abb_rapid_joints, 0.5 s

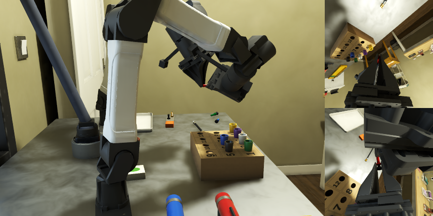R joints 16 8 109 29 34 72, 366 -41 195, 7 89 -46, 57 34 75, 12. L joints 55 19 70 64 108 -15, 351 -7 194, 50 -18 -84, 81 45 38, 6. Camera 65 -876 340, 18 95 -24, 98 -19 -3
T_ROB_R: MoveAbsJ [15.9,7.5,108.6,29.3,33.7,72.1], vmax, fine, tool0;
T_ROB_R: g_MoveTo 12.5;
T_ROB_L: MoveAbsJ [55.1,18.9,69.9,63.8,107.9,-14.8], vmax, fine, tool0;
T_ROB_L: g_MoveTo 6.4;

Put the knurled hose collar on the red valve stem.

T_ROB_R: g_MoveTo 2.5;
T_ROB_L: MoveAbsJ [55.1,18.5,70.5,63.8,107.9,-14.9], vmax, fine, tool0;
T_ROB_L: g_MoveTo 24.4;
